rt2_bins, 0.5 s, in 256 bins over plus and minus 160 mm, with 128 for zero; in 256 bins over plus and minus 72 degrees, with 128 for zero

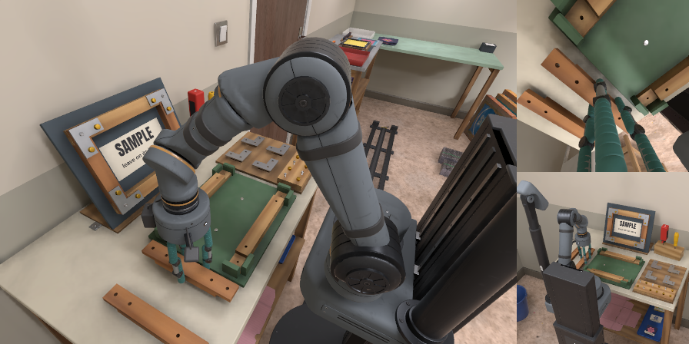R 388 227 30, 0 0 -100, 0 -100 0, 52. Base. Camera 124 487 582, 32 -72 -62, -89 -46 7

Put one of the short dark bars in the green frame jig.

0 140 84 166 128 128 128 165 128 128 128
